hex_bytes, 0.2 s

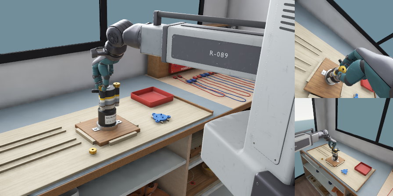R -146 372 1000, 2 100 0, -59 1 81, 17, tips 16 32 121, 24 63 123, 6 64 123, -8 29 68, -16 31 59. Base. Camera 572, 1 38 92, 100 -3 0

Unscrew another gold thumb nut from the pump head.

7FE7F380380F7F6293FB77F48037FE7FF7F28018037F17F68028057E5800800800800800800
